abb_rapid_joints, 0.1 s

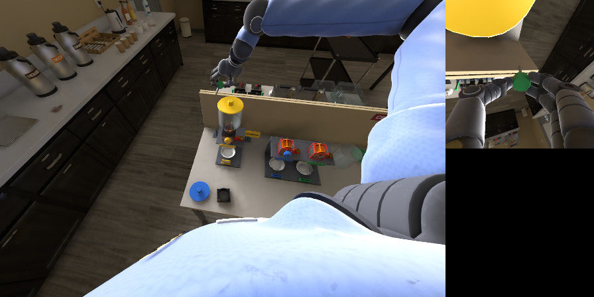R joints 104 50 -104 116 -60 -17 80, 830 -205 461, 51 19 -84, 21 92 33, 25, tips 0 -23 176, 15 25 178, -15 23 177. Torso joints 865. Base. Head -15 56. Camera 126 -25 928, 54 -14 -83, -26 -97 0
MoveAbsJ [104.1,50.2,-103.7,116.0,-60.1,-16.5,80.3], vmax, fine, tool0;
g_MoveTo 24.5;
Set_thumb [0.0,-23.3,175.8];
Set_index [15.2,24.6,177.5];
Set_middle [-15.2,22.9,177.4];
Set_torso [864.9];
Set_base [0.0,0.0,0.0];
Set_head [-14.9,56.0];

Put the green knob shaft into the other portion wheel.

MoveAbsJ [102.5,57.7,-101.9,122.0,-52.0,-22.6,75.6], vmax, fine, tool0;
g_MoveTo 10.1;
Set_thumb [0.0,-3.5,167.8];
Set_index [15.2,7.9,171.7];
Set_middle [-15.2,8.3,172.5];
